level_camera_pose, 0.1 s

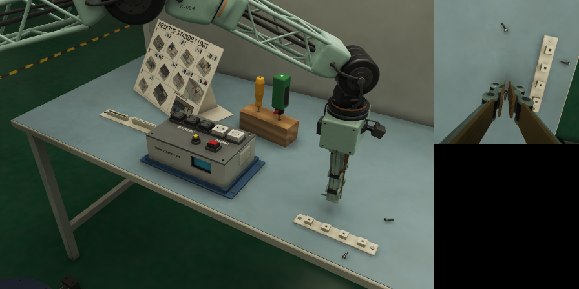R 287 702 802, 2 100 0, -50 1 -87, 8. Base. Camera 759, -1 56 83, 100 2 0
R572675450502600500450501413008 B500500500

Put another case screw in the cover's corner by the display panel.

R563669452503600499449500414007
